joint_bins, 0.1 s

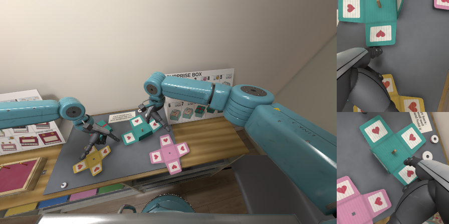R joints 87 -1 -88 69 80 -87 28, 452 39 134, -48 -38 -79, 56 55 -61, 96, tips 17 -31 114, 27 143 97, 5 41 64. L joints 103 63 -122 109 94 -63 23, 356 306 94, -69 10 -72, -65 34 68, 96, tips 17 31 114, 26 -142 99, 6 -40 64. Torso joints 244. Base. Head 0 50. Camera 170 0 594, 64 0 -77, 0 -100 0

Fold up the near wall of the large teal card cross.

128 128 128 128 128 128 128 254 128 128 128 128 128 128 128 128 128 128 128 128 128 128 128 128 254 128 128 128 128 128 128 128 128 128 128 128 128 128 128 128
